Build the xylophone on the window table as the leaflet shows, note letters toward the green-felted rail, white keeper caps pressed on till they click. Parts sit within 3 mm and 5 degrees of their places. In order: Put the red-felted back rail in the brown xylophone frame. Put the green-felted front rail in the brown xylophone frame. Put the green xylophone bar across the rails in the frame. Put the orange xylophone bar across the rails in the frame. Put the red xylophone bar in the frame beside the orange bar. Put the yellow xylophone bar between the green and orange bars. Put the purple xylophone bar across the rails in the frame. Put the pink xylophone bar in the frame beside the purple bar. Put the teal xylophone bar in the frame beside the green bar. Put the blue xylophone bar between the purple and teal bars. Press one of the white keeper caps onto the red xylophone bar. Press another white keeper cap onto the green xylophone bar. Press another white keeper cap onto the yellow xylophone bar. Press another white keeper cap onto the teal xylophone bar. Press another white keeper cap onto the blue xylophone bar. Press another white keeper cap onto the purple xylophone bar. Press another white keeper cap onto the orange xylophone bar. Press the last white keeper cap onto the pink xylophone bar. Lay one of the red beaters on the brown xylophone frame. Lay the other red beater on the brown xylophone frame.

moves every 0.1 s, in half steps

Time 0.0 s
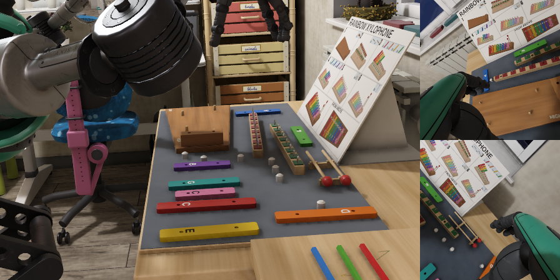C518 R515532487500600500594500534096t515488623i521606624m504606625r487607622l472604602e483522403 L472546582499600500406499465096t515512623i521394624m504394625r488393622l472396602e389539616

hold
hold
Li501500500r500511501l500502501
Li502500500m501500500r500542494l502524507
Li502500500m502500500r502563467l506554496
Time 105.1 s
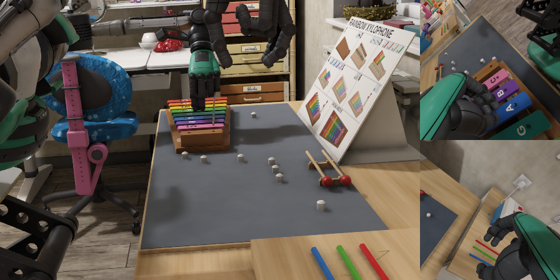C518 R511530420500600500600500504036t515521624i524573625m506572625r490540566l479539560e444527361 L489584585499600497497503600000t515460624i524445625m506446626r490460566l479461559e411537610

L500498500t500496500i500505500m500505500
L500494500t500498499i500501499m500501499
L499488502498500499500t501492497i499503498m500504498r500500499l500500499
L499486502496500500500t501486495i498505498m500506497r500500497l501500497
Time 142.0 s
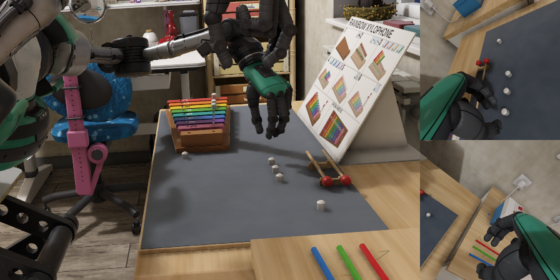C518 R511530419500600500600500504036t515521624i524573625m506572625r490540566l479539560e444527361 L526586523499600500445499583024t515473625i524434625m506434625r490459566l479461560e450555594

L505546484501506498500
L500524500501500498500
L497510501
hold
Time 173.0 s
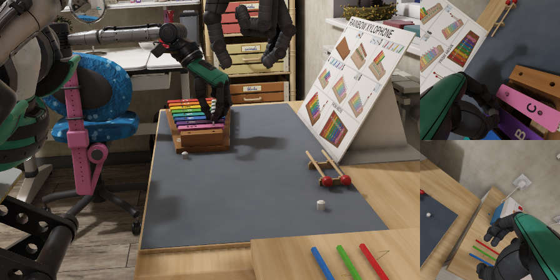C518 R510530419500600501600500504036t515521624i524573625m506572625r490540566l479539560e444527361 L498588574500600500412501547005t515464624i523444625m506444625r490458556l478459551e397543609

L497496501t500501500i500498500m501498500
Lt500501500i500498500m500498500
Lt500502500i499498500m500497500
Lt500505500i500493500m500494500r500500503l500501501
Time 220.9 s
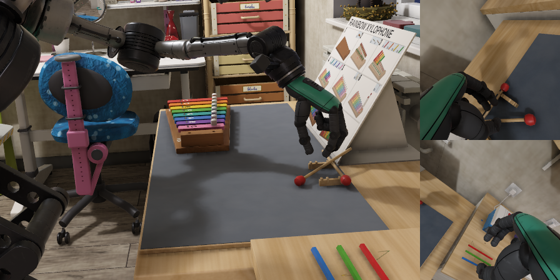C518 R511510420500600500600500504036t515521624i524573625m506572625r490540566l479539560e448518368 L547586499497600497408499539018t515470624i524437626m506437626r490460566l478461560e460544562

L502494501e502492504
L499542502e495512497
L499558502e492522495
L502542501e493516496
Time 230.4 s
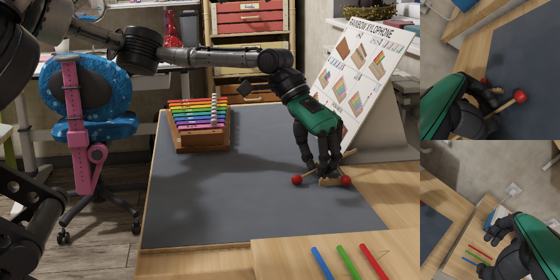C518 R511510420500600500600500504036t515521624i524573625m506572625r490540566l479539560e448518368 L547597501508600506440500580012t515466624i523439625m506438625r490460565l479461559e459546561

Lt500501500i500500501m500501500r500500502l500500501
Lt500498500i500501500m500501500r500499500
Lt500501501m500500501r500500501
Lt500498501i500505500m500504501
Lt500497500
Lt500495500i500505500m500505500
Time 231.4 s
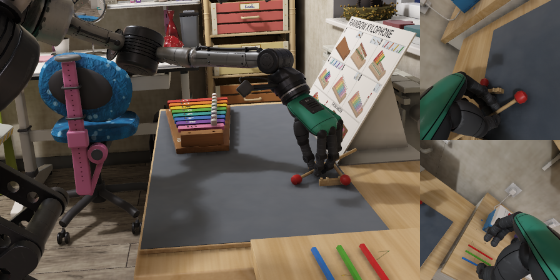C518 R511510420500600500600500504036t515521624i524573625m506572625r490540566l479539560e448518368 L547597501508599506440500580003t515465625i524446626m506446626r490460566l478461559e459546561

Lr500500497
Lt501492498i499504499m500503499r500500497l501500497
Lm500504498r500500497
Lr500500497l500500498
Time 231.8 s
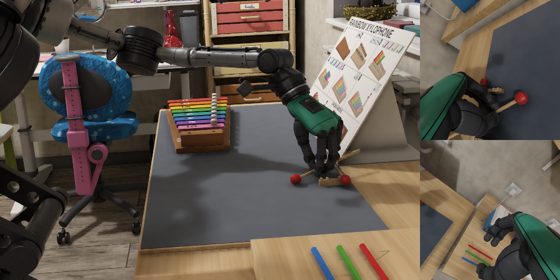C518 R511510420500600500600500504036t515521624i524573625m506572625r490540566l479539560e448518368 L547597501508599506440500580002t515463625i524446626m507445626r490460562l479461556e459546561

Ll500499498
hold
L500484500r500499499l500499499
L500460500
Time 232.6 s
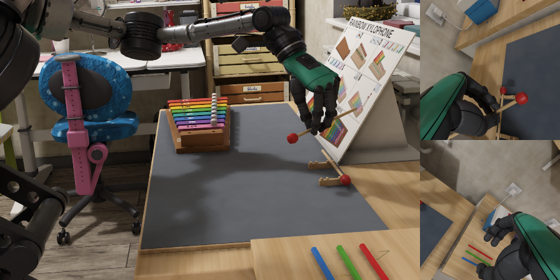C518 R511510419500600500600500504036t515521624i524573625m506572625r490540566l479539560e448518368 L545574503508599506440500580002t515463625i523446626m506445626r490459559l478460553e461538566

L460390548483490508500
L455416559460480517500
L452442567444472524500
L451462569438468527500
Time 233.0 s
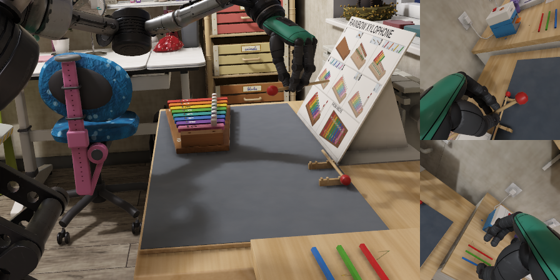C518 R511510419500600500600500504036t515521624i524573625m506572625r490540566l479539560e448518368 L537559512501599484430512571002t515463625i523446626m506445626r490459559l478460553e453537579

L450476567436466526500
L448488566436466526500e405524570
L446496565436466526500e399518566
L446502565436466526500e395512556
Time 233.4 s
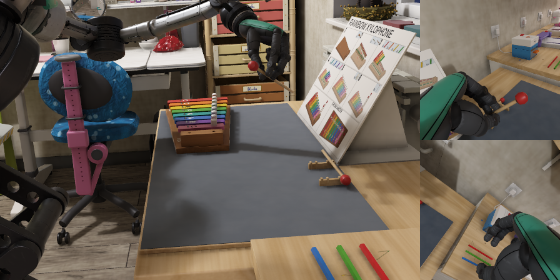C518 R511510420500600500600500504036t515521624i524573625m506572625r490540566l479539560e448518368 L525554525494578438412525540002t515463625i523446626m506445626r490459559l478460553e434541594

L446508565436468526500e392508547
L447508564436468526500e391500540
L448510562437468524500e397494531
L450510556443470523500e406488525
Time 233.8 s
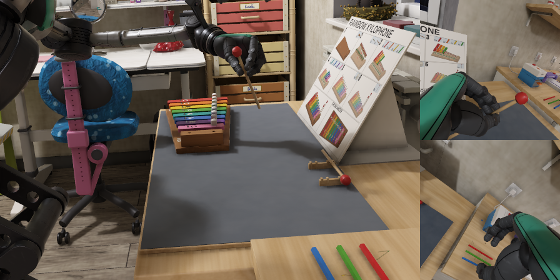C518 R511510420500600500600500504036t515521624i524573625m506572625r490540566l479539560e448518368 L515554537502545411402520508002t515463625i523446626m506445626r490459559l478460553e412542602

L453510551445472522500e413496513
L454510546445472522500e412522496
L454510549447472520500e409552475
L446514558453476517500e404568457
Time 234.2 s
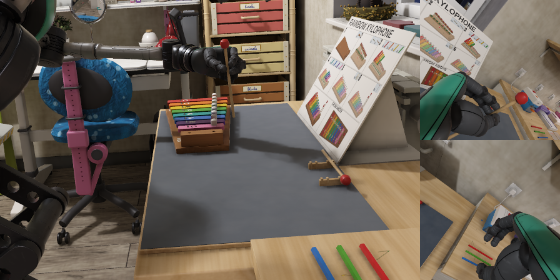C518 R511510419500600500600500504036t515521624i524573625m506572625r490540566l479539560e448518368 L507554545516512402401505485002t515463625i523446626m506445626r490459559l478460553e394545602

L438518567466484512500e407572445
L451528554480490509500e433562445
L476538527491496503500e470554454
L496532507e494534472
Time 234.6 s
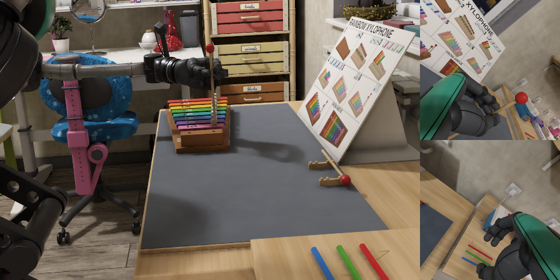C518 R510510420500600500600500504036t515521624i524573625m506572625r490540566l479539560e448517368 L499559554521501402402498479002t515463625i523446626m506445626r490459559l478460553e381557592

Le501518487
hold
L497500501
hold
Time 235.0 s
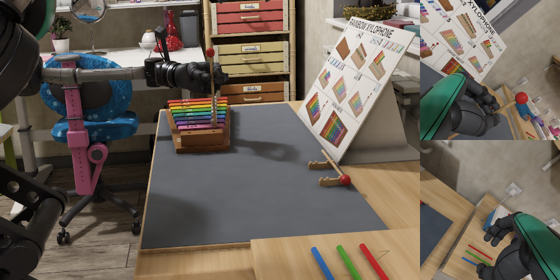C518 R511510420500600500600500504036t515521624i524573625m506572625r490540566l479539560e448518368 L499561554521501402402498479002t515463625i523446626m506445626r490459559l478460553e381559591

L497502501498500503500
L497504501496500507500
hold
L497502501
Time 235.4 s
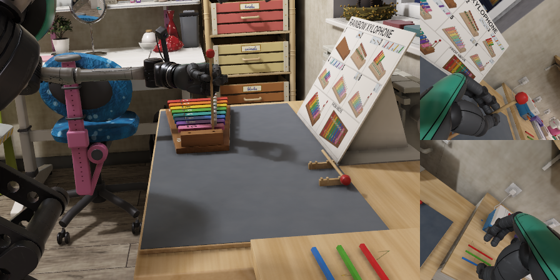C518 R511510420500600500600500504036t515521624i524573625m506572625r490540566l479539560e448518368 L498561554521499402402495479002t515463625i523446626m506445626r490459559l478460553e380559591

hold
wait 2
L501500498
L504502498
hold
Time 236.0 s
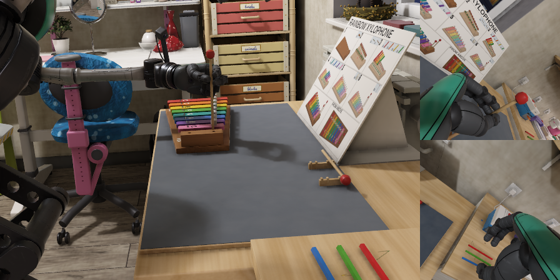C518 R511510420500600500600500504036t515521624i524573625m506572625r490540566l479539560e448518368 L499562554521499402402495479002t515463625i523446626m506445626r490459559l478460553e380559591

hold
hold
L498500499
L497500498497500501500
L498502499
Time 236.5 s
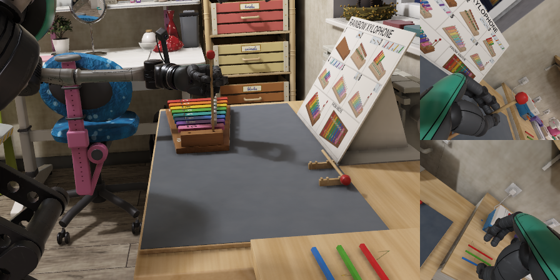C518 R511510420500600500600500504036t515521624i524573625m506572625r490540566l479539560e448518368 L498562554521498402402495479002t515463625i523446626m506445626r490459559l478460553e380559591

L500504500500500500500
L499506502
hold
L500502500
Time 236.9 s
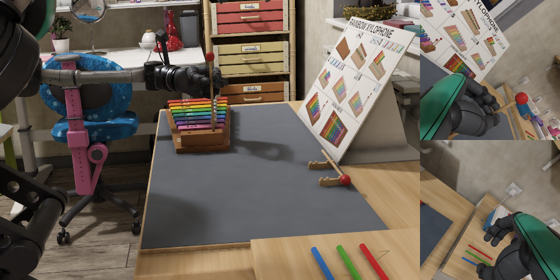C518 R511510420500600500600500504036t515521624i524573625m506572625r490540566l479539560e448518368 L498563554521499402402495479002t515463625i523446626m506445626r490459559l478460553e380560590

hold
L500500500
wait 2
L498504499
L498508499
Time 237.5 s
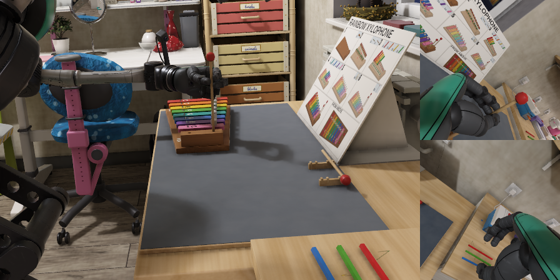C518 R511510420500600500600500504036t515521624i524573625m506572625r490540566l479539560e448518368 L498563554521499402402495479002t515463625i523446626m506445626r490459559l478460553e380560590

L500516500
L500520500
L500520500
L500518500
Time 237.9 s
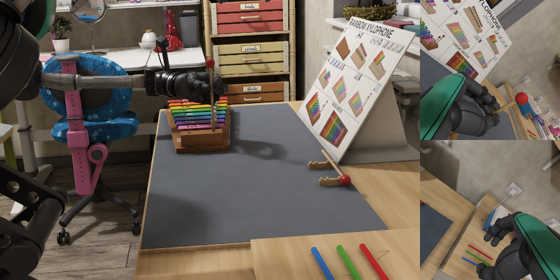C518 R511510420500600500600500504036t515521624i524573625m506572625r490540566l479539560e448518368 L498566554521499402402495479002t515463625i523446626m506445626r490459559l478460553e381562589

L500514500
L500510500
hold
hold
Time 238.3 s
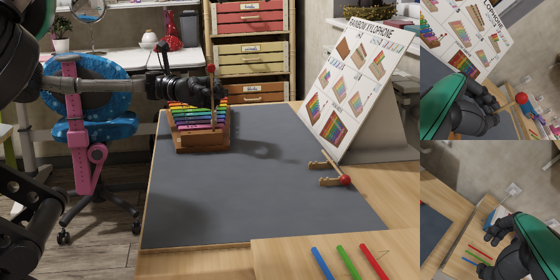C518 R511510420500600500600500504036t515521624i524573625m506572625r490540566l479539560e448518368 L498569554521499402402495479002t515463625i523446626m506445626r490459559l478460553e381563588

hold
Lt500496499i500502499m500501500
L498498499t501500500i500501500m500501500
Lt500501500i500499500m500499500
Lt500502500i499498500m500498500
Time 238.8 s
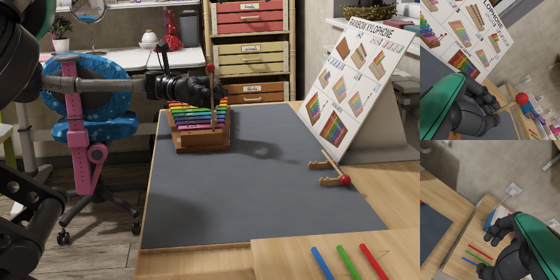C518 R511510420500600500600500504036t515521624i524573625m506572625r490540566l479539560e448518368 L498569554521499402402495479004t515464625i524445626m506444626r490459559l478460553e381563588

Lt500502500i500497500m500497500
Lt500503500i500497500m500497500
Lt500507500i500491500m500493500r500500502l500500502
Lt500505499m500494499r500500503l501502503
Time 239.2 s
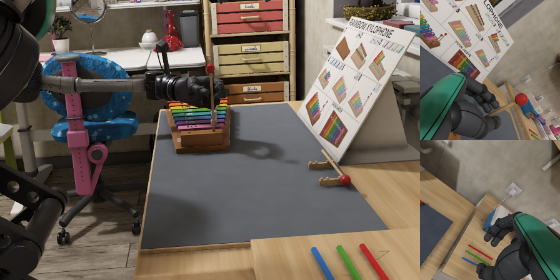C518 R511510420500600500600500504036t515521624i524573625m506572625r490540566l479539560e448518368 L498569554521499402402495479013t515468625i523440626m506440626r490459560l478460554e381563588

Li500495499r500500504l501502503
Ll501501503
L500498504l500500502
L495498518r499500502
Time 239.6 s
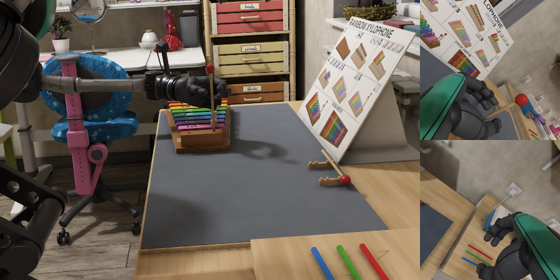C518 R511510420500600500600500504036t515521624i524573625m506572625r490540566l479539560e448518368 L498569554521499402402495479020t515471624i523436625m506436625r490459563l479462558e381563588

L492496535t500499500i500501500m500501500r500501503l500500502
L486490555t500496500r500501501l500499501e494486510
L486474562t500499500r500501501e496482514
L498436537t500498500i500501500m500502500e500486512
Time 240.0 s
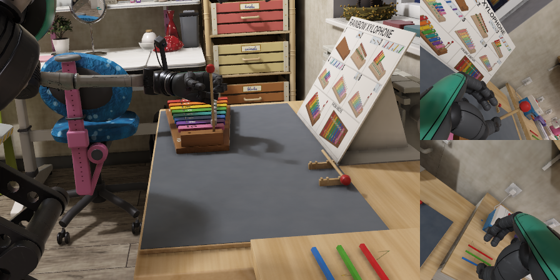C518 R511510420500600500600500504036t515521624i524573625m506572625r490540566l479539560e448518368 L496566564521499402402495479017t515468624i523436625m506436625r490460566l479461559e380560590

L516402498t500501500m500500501l500500501
L539392461m500500501
L559408438m500499500
L577436421
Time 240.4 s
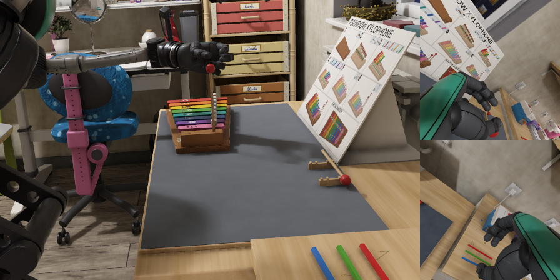C518 R511510419500600500600500504036t515521624i524573625m506572625r490540566l479539560e448517368 L503547558521499402402495479017t515469624i523437625m506437626r490460566l478461560e385555595

L583460415502500501500
L575478424518502502500e586440541
L559486438537502505500e578414545
L550490449549502505500e573416535
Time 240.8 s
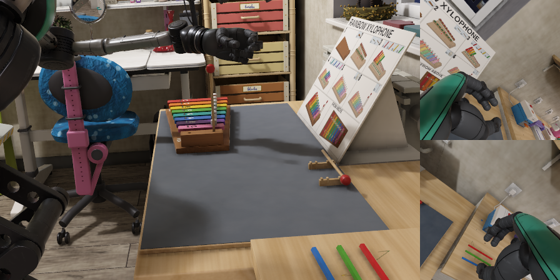C518 R511510420500600500600500504036t515521624i524573625m506572625r490540566l479539560e448518368 L518542543519511402402495481017t515469624i523437625m506436625r490460566l478461560e402544603

L545492453550504504500e572446513
L546492454550504504500e575480494
L551494450553504506500e589504476
L561498439562504507500e612510458
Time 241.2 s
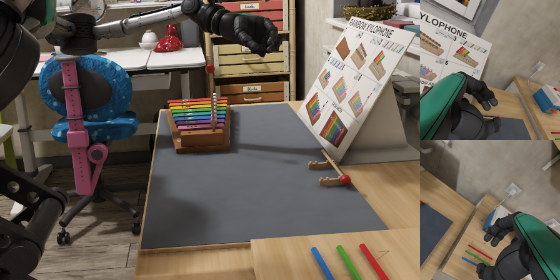C518 R511510420500600500600500504036t515521624i524573625m506572625r490540566l479539560e448518368 L527542534514544411401499483017t515469624i523437625m506436625r490460566l478461560e418539602

L569502430568504508500
L570508424571506508500
L570518421574506507500
L569534418574508507500
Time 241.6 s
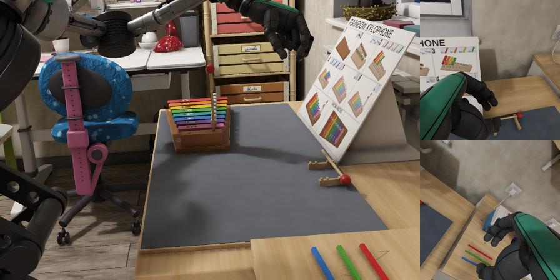C518 R511510420500600500600500504036t515521624i524573625m506572625r490540566l479539560e448518368 L540546521507580441401500488017t515469624i523437625m506436625r490460566l478461560e444538588

L566552419572506506500
L560576425568506505500
L552596434559506505500
L541614448547506504500
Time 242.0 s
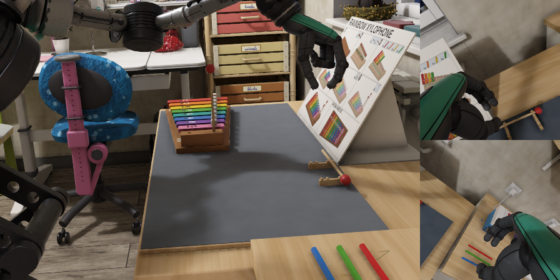C518 R511510419500600500600500504036t515521624i524573625m506572625r490540566l479539560e448518368 L551558509501597478400499492017t515469624i523437625m506436625r490460566l478461560e462533566

L529624462534504503500e523514427
L518626476522502500500
L509612487513502499500
L502584494
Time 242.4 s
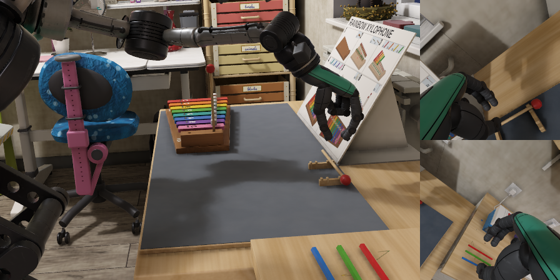C518 R511510420500600500600500504036t515521624i524573625m506572625r490540566l479539560e448518368 L557584503499600499400499494017t515469624i523437625m506436625r490460566l478461560e465538554

L499550497
L499522497
L498508499
hold
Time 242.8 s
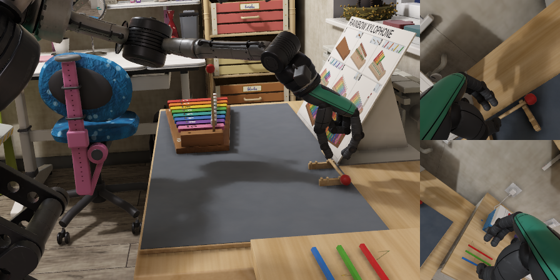C518 R511510420500600500600500504036t515521624i524573625m506572625r490540566l479539560e448518368 L557591503499600500400499494017t515469624i523437625m506436625r490460566l478461560e465540552

hold
L498516499
L498532499t500498500i500502500m500503500
L497536498i500501500m500502500l501500499
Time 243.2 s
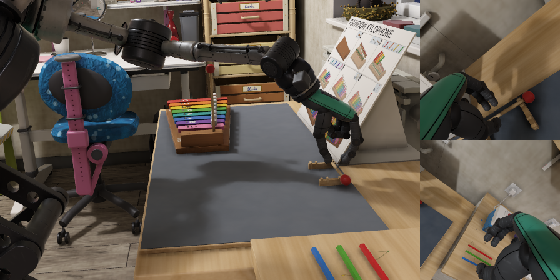C518 R511510420500600500600500504036t515521624i524573625m506572625r490540566l479539560e448518368 L557593503499600500400499495017t515469624i523437625m506436625r490460566l478461560e464541552

L500526500t500495499i500502500m500503499r500500497l501500497
L500514500t499500500i501500500m500501500r500499500l501500500
Lt500497499i500502499m500503499r500499499l500500499
Lt500501501i500501500m500500501r500500502l500500501
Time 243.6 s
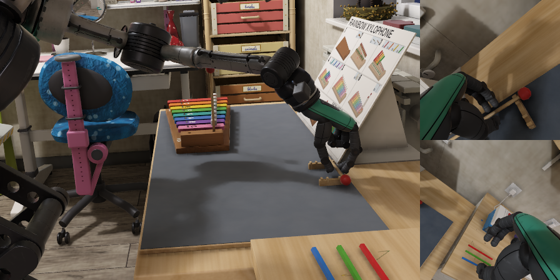C518 R511510420500600500600500504036t515521624i524573625m506572625r490540566l479539560e448518368 L557598502499600500400499495010t515466623i524440625m506440625r490459565l479461558e464543551

Lt500498500m500501500r500501500
Lt500501501m500501501r500500501
Lt500496500i500504500m500505500
Lm500505500
Lt500496500i500504500m500506499
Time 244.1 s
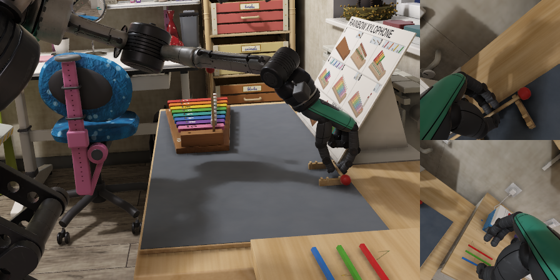C518 R511510420500600500600500504036t515521624i524573625m506572625r490540566l479539560e448518368 L557598502499600500400499494005t515463624i524443625m506444626r490460566l479461559e464543551

Lt500500501i500504500
Lt500501500i500504500m500500499
Li500505500
Lt500494498i499501499m500503499
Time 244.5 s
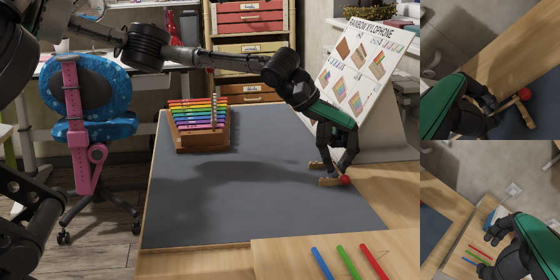C518 R511510420500600500600500504036t515521624i524573625m506572625r490540566l479539560e448518368 L557598502499600500400499494004t515465625i524446626m506445625r490460566l479461559e464543551

Lt501490498i499502499m500504499r500500497l500500498
Lt501491498
Lt501493498r500500497l500500497
Li499503498m499504498r500500497
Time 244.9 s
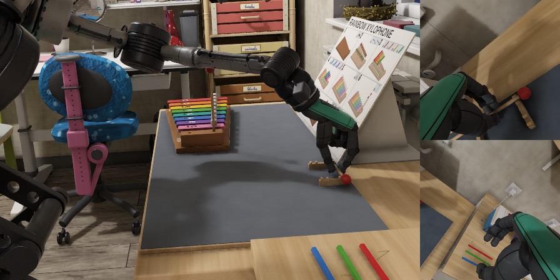C518 R511510420500600500600500504036t515521624i524573625m506572625r490540566l479539560e448518368 L557598502499600500400499494002t515462625i524445626m507445625r490460563l479461557e464543551

Lt500494498r500500497l501499498
Ll501499498
Lt500495499i500502500m500503499r500499499l500500499
Lt500498500i500501500m500501500r500500501l500500501
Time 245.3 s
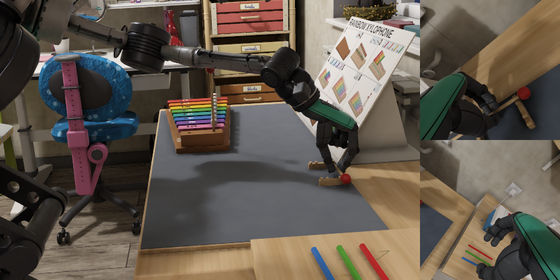C518 R511510420500600500600500504036t515521624i524573625m506572625r490540566l479539560e448518368 L557598502499600500400499495002t515463625i524445625m506446625r490460560l479460555e464543551

Lt500501500i500499500m500499500l500501501
Lm500499500
Lt500502500i500498500m500498500
Lt500502500i500497500m500497500
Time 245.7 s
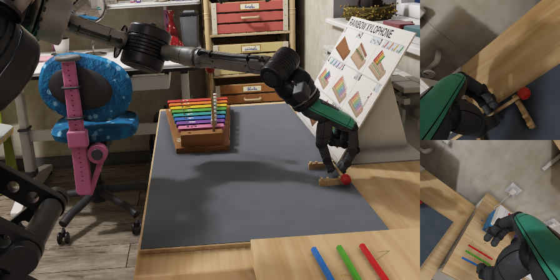C518 R511510420500600500600500504036t515521624i524573625m506572625r490540566l479539560e448518368 L557598502499600500400499494005t515464625i524444625m506444626r490460561l479461556e464543551

Lt501504500i500496500m500496500
Lt501502500m500496500r500500502l500500502
Li500498500
Lr500500502
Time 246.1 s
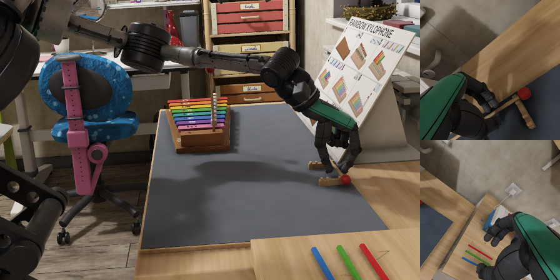C518 R511510420500600500600500504036t515521624i524573625m506572625r490540566l479539560e448518368 L557598502499600500400499494013t515467625i524440625m506439626r490460563l478461557e464543551

Lr500500502l500500502
Lr500500502
hold
Ll501500501
Lr500500501
hold
L500498500
L500496500t500495499i500502500m500503499
Lt500493499i500504500m500505499
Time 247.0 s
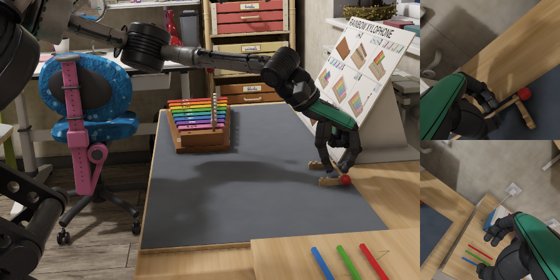C518 R511510420500600500600500504036t515521624i524573625m506572625r490540566l479539560e448518368 L557598502499600500400499494013t515467625i524440625m506439626r490460566l479461560e464543551

Li500504500m500505500
Lt499500500i500505500m500504500
Lt500501500i500505500m500504500
Li500505500m500499500
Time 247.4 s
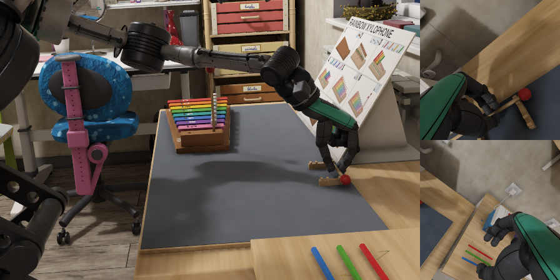C518 R511510420500600500600500504036t515521624i524573625m506572625r490540566l479539560e448518368 L557598502499600500400499494004t515464625i524445626m506445625r490460566l479461560e464543551

Lt500495498i500500499m500500499r500500499
Lt500491498i499500499m500502499r500500497l500500498
Lt500492498
Lt500495499i499503499r500500497l500500497
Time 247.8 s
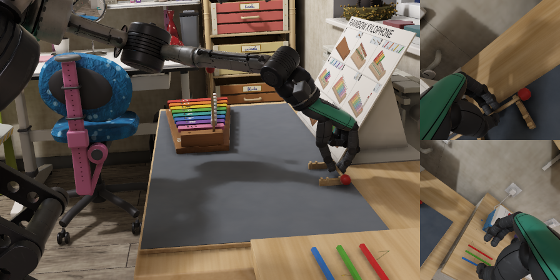C518 R511510420500600500600500504036t515521624i524573625m506572625r490540566l479539560e448518368 L557598502499600500400499494002t515462624i524444625m506445625r491460564l479461558e464543551

Lr500500497
Ll500500498
Lr499499498l500499498
L498494499
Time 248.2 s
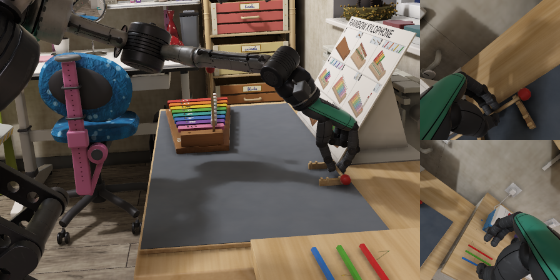C518 R511510420500600500600500504036t515521624i524573625m506572625r490540566l479539560e448518368 L557597502499600500400499494002t515462624i523445625m506445625r490460560l479460555e464543551

L498474499
L500444500t501495498i500502499r500499499l500499499
L499406502e512460515
L498378503e514448519
